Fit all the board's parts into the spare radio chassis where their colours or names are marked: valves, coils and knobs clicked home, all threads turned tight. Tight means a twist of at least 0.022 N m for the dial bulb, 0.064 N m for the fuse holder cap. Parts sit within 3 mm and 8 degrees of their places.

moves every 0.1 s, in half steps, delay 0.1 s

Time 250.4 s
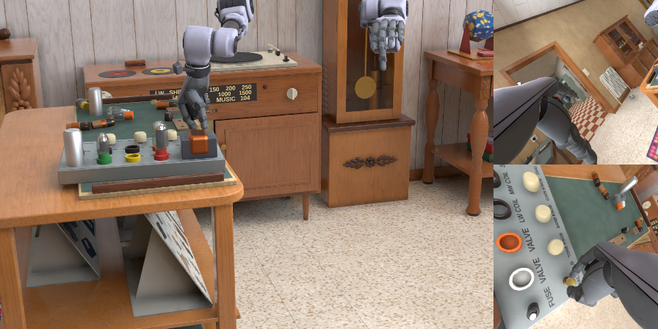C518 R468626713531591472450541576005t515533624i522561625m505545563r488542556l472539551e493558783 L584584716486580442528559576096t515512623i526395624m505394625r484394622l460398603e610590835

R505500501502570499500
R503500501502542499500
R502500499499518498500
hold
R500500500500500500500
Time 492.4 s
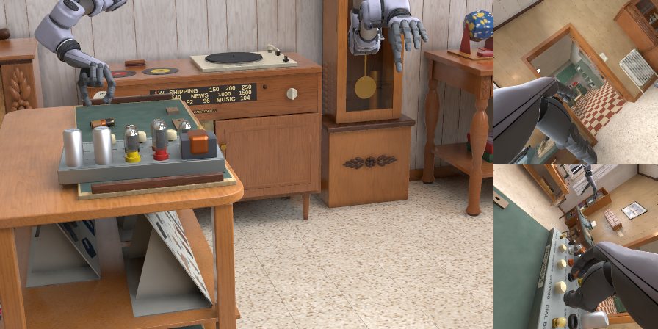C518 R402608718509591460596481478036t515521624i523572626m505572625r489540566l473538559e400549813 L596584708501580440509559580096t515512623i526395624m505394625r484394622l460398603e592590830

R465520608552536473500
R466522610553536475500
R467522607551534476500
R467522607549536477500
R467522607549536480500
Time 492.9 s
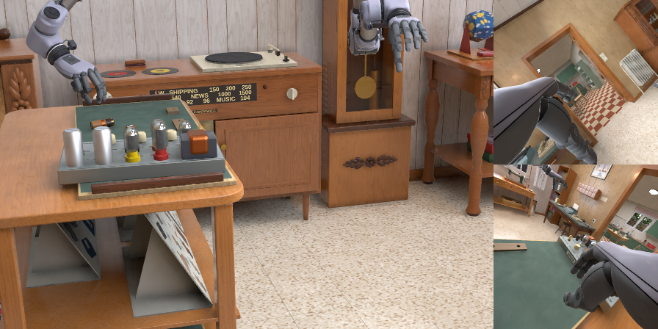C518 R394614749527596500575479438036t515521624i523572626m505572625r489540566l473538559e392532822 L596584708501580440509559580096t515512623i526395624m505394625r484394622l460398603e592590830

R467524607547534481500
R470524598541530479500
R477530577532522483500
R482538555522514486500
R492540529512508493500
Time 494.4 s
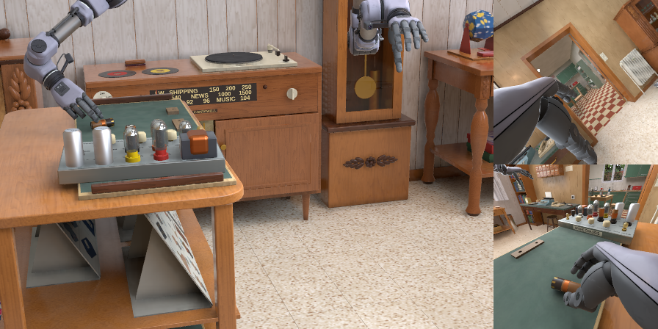C518 R387634778552581527546500411036t515521624i523572626m505572625r489540566l473538559e399547824 L596584708501580440509559580096t515512623i526395624m505394625r484394622l460398603e592590830

R501528497
Ri499494500m500495500
R500504500t500504500i499494500m500495500
Ri499494500m500495500
Rt500504500i499494500m500495500
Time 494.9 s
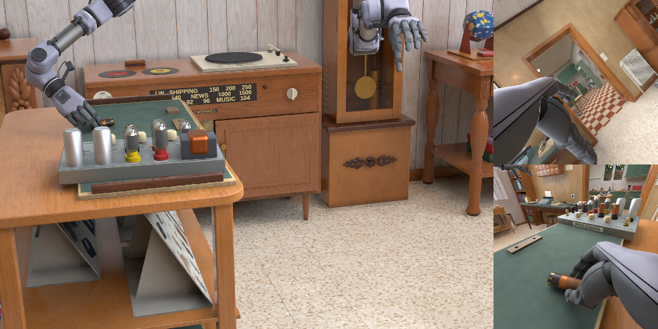C518 R388639778552581527546500411023t515527624i522564626m505566626r489540566l473538559e402553820 L596584708501580440509559580096t515512623i526395624m505394625r484394622l460398603e592590830

Rt500499500m500494500
Ri500499499m500494499
Rm500493499
Rm500493499
R499500503t500510498i500495499m500496498
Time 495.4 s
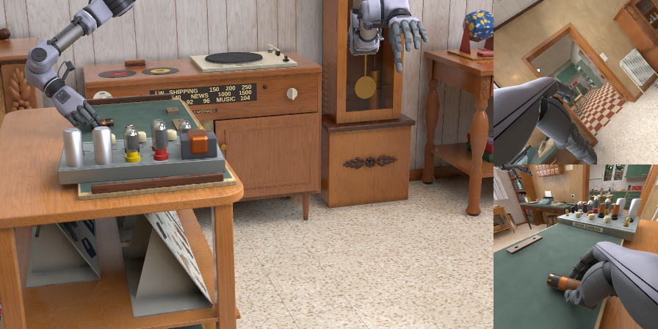C518 R388639777552581527546500411021t515525625i522561625m505562626r489540566l473538559e402553820 L596584708501580440509559580096t515512623i526395624m505394625r484394622l460398603e592590830

R499486503t502526492i499487496m500489494r500501498l500500498
R499466503t504539483i498481492m500483490r500500497
R499446498t503532487i499485494m500485493l500500497
R500436496498498501500t504530488r500500497
R502434487494496501500t504528490i499487495m500486494r500500497l500500498
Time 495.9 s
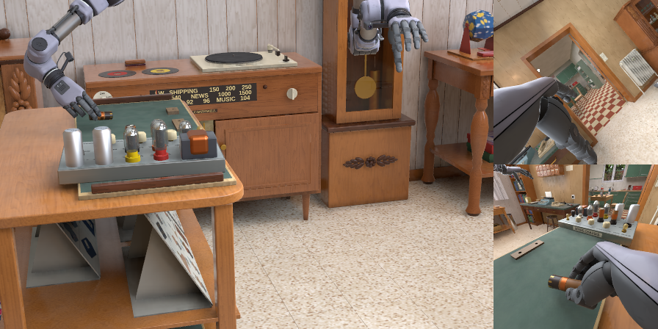C518 R387632778552581528547500411016t515529624i521558625m505561625r489540563l473538557e398546825 L596584708501580440509559580096t515512623i526395624m505394625r484394622l460398603e592590830

R503434475487492501500t504531487i499484494m500484492l500500498
R507436454476484503500t505535485i499482493m500482491r500500497l500500498
R509440434465474505500t505539481i498480491m500481489l500500498
R508446418457468503500m500481490r500501497l500501498
R510450409451466504500l500501498
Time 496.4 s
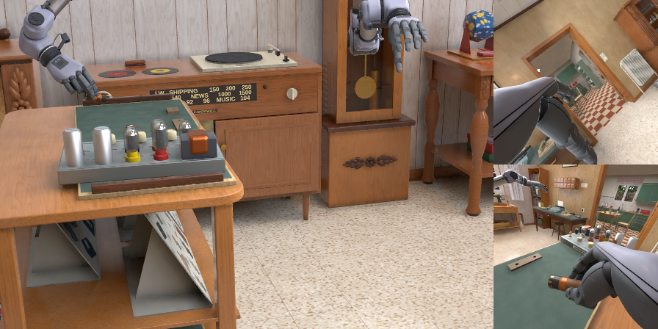C518 R388613765545588517561484422015t515529624i521558625m505561625r489540559l473538554e391529824 L596584708501580440509559580096t515512623i526395624m505394625r484394622l460398603e592590830

R511458407449466508500r500501498l500501498
R511466407447468513500
R511474407447472516500
R511478407444474520500t506538482r500501499l500501499
R511486407446478523500
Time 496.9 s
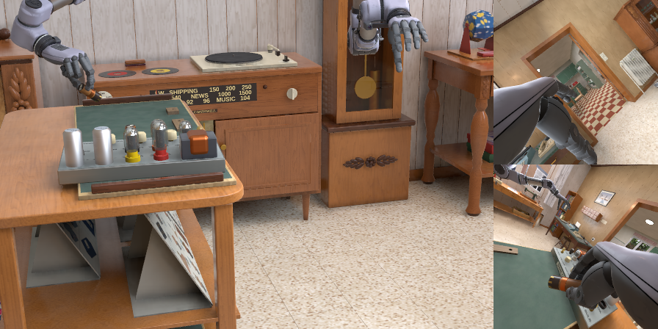C518 R391603738533593484583463458015t514529624i521558625m505561625r488541556l473539552e394538815 L596584708501580440509559580096t515512623i526395624m505394625r484394622l460398603e592590830

R511492407447482525500
R511496407448484527500
R509502410453488526500
R510510405454490528500
R511518399453494531500
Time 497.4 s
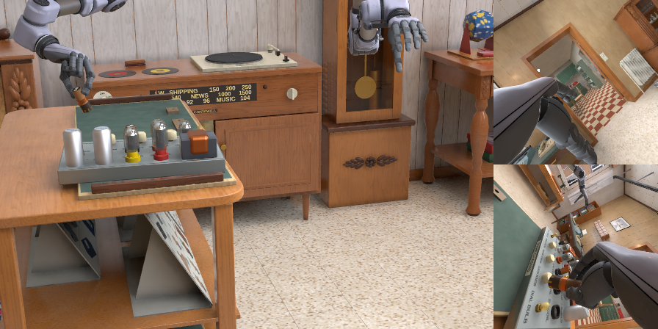C518 R393602711517582445596473489015t515529624i521558625m505561625r488542556l472540551e400548805 L596584708501580440509559580096t515512623i526395624m505394625r484394622l460398603e592590830

R511526399458498530500
R511534407464502529500
R508542425471502522500
R504546449479504515500
R501544474488504507500
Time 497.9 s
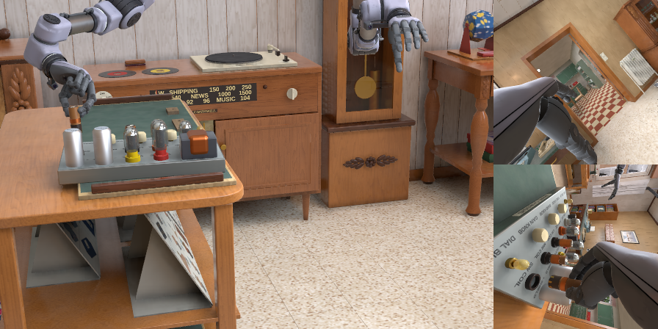C518 R395609686501561421600494497015t515529624i521558625m505561625r488542556l472540551e412558788 L596584708501580440509559580096t515512623i526395624m505394625r484394622l460398603e592591830

R499540491
R499524498t505536484i499482492m500483492r500501500l500501500
Rt504528489i499486494m500486494
R499500503501500502500m500487494
hold
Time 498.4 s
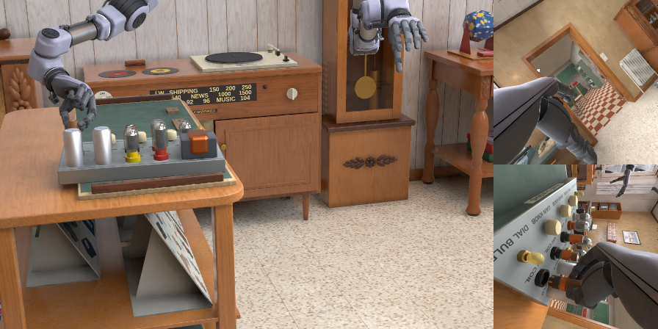C518 R395616684499558419600496496016t515529624i521559625m505561625r488543556l472540551e416559782 L596584708501580440509559580096t515512623i526395624m505394625r484394622l460398603e592590830

R500500500
Rt504527490
R500504500505500501500
R501506502513500502500
R500506500514500503500
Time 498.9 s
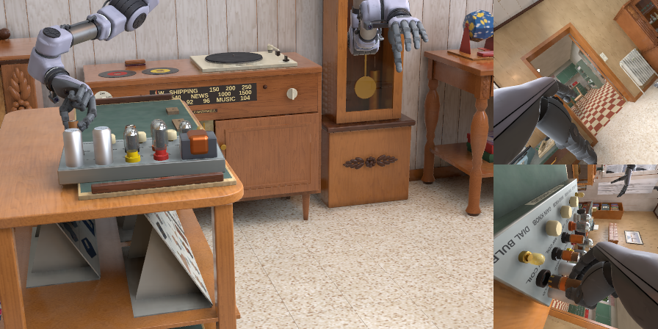C518 R395617684498561421600498496016t515529624i521559625m505561625r488543556l472541551e416559782 L596584708501580440509559580096t515512623i526395624m505394625r484394622l460398603e592590830

R500504500512500504500
R500502500508500502500
hold
hold
hold
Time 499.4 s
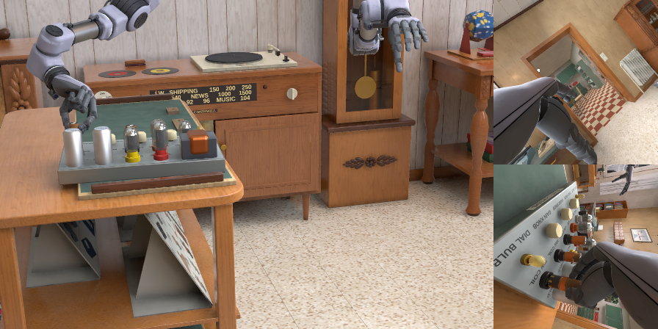C518 R395617684497566425600500496016t515529624i521559625m505561625r488543556l472541551e417559780 L596584708501580440509559580096t515512623i526395624m505394625r484394622l460398603e592590830

R498502501
R497504502
R498508501
R501512502
R503510501
R500504500
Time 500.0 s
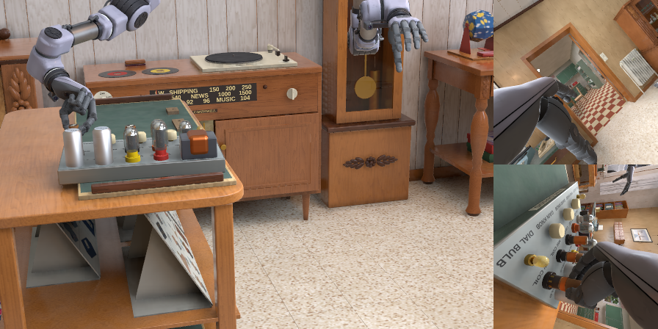C518 R395619684497566425600500496016t515529624i521559625m505561625r488543556l472541551e418558779 L596584708501580440509559580096t515512623i526395624m505394625r484394622l460398603e592590830

hold
hold
R500506500
R500512500
R501516502
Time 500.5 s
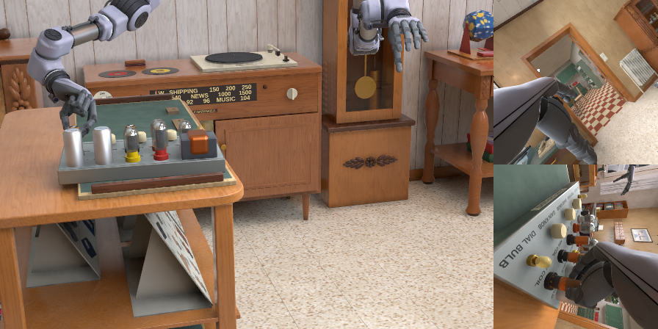C518 R395620684497566425600500496016t515529624i521559625m505561625r488543556l472541551e418558778 L596584708501580440509559580096t515512623i526395624m505394625r484394622l460398603e592590830

R500516504
R501520509t504532487i499483493m500485493
R502524511t505535484i499482492m500484492
R502524511t506539482i498480491m500482491
R500522512i498481492m500481490
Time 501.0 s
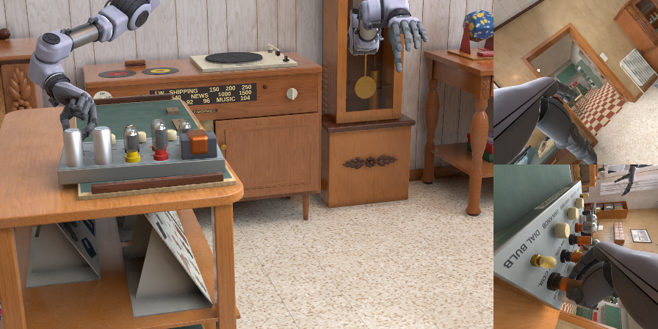C518 R395622684497565424600499496016t513529624i521558625m505561625r488543556l472541551e419557777 L596584708501580440509559580096t515512623i526395624m505394625r484394622l460398603e592590830

Rt507538482
hold
R501514509
R501506506
R499498503
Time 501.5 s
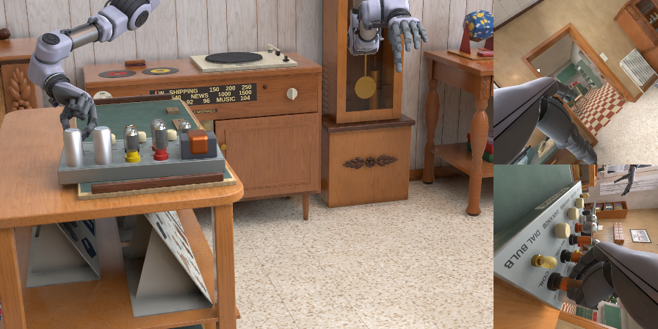C518 R395622684498565424600499496015t513530624i521558625m505561625r488543556l472541551e419558777 L596584708501580440509559580096t515512623i526395624m505394625r484394622l460398603e592590830

R498492501
R498492501
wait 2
R498496501t502521493i499490496m500490495
R500500500t499500500i500499500m500499500
Rt500499500i500501500m500501500
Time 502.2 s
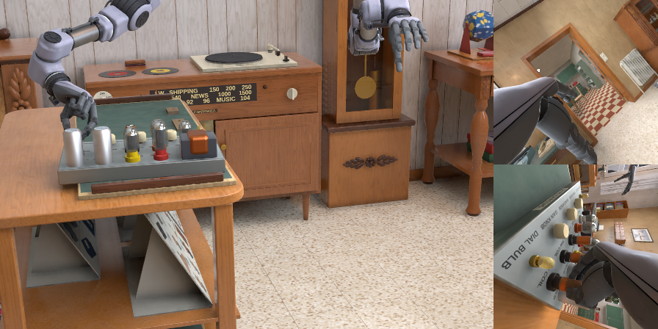C518 R395621684497567426600500496016t514529624i521558625m505561625r488543556l472541551e419558777 L596584708501580440509559580096t515512623i526395624m505394625r484394622l460398603e592591830

hold
R498500501t500501500i500501500m500501500
R498498501t500500499i500501500m500501500
R500484500t500496500i501505500m500505500
R500468500t501493499i501511499m500509499r500498504l500498504
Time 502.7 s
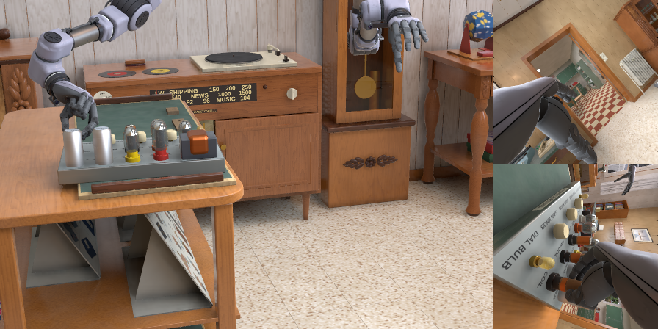C518 R395621684497566425600500496021t514526624i522560625m505563626r488543556l472541551e418558777 L596584708501580440509559580096t515512623i526395624m505394625r484394622l460398603e592590830

R501452497t501494500i501511500r500499505l500499504
R503440493498502501500t501498500m500505500r500499505l500499504
R506436480494502501500r500499506l500499504
R512438462491504501500l500499504
R519440439486506504500r500499504l500499504
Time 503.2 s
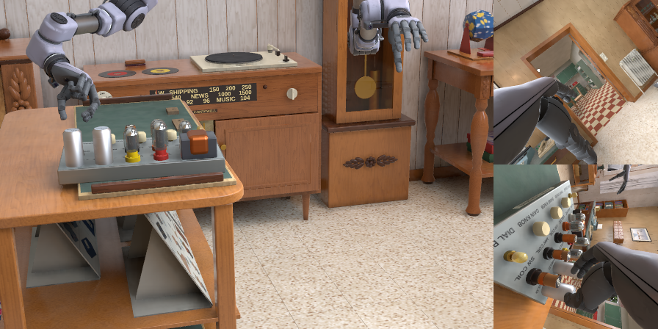C518 R395608682495565424600501495036t515521624i523572625m505572625r488542562l473539556e415559785 L596584708501580441509559580096t515512623i526395624m505394625r484394622l460398603e592590830

R526440423481508507500r500499502l500499502
R528438415478510506500
R527438413480510505500
R529438412480510505500
R526440416481510507500
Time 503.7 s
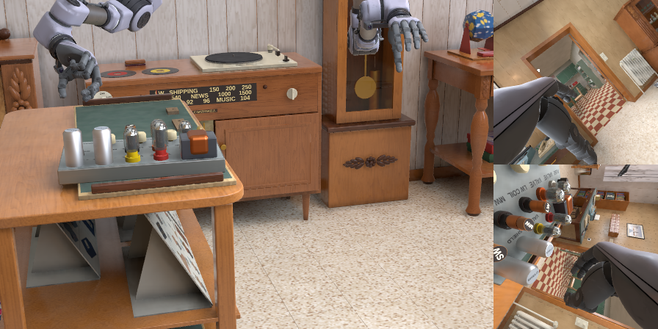C518 R401591662487552416599504487036t515521624i523572625m505572625r489540566l473537559e421558775 L596584708501580440509559580096t515512623i526395624m505394625r484394622l460398603e592590830

R526446423483510506500
R522454435484508505500
R515466451488506503500
R507480470492506502500
R505490485
